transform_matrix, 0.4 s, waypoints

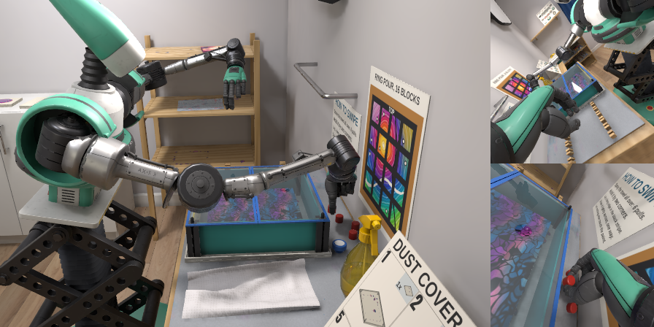R 677 -82 82, 0 0 -100, 27 96 0, 7, tips 15 30 124, 17 59 126, 7 45 63, -10 42 56, -22 41 51. L 415 347 254, -2 -21 -98, 9 97 -21, 11, tips 15 -34 124, 24 -59 125, 7 -60 126, -10 -40 66, -21 -39 60. Base. Camera 414 -1032 613, 3 92 -39, 100 -4 -2
right matrix: -0.964 0.266 0.001 0.677 0.266 0.964 -0.001 -0.082 -0.001 -0.001 -1.000 0.082; gripper: 0.007; thumb: 0.015 0.030 0.124; index: 0.017 0.059 0.126; middle: 0.007 0.045 0.063; ring: -0.010 0.042 0.056; little: -0.022 0.041 0.051
left matrix: -0.996 0.088 -0.021 0.415 0.090 0.974 -0.206 0.347 0.003 -0.207 -0.978 0.254; gripper: 0.011; thumb: 0.015 -0.034 0.124; index: 0.024 -0.059 0.125; middle: 0.007 -0.060 0.126; ring: -0.010 -0.040 0.066; little: -0.021 -0.039 0.060
base: 0.000 0.000 0.000

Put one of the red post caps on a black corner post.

right matrix: -0.984 0.179 -0.004 0.639 0.179 0.984 -0.002 -0.093 0.003 -0.003 -1.000 0.167; gripper: 0.000; thumb: 0.019 0.048 0.119; index: 0.019 0.042 0.119; ring: -0.010 0.044 0.055; little: -0.021 0.041 0.051
left ring: -0.010 -0.040 0.065; little: -0.021 -0.039 0.059
base: 0.000 0.001 0.000
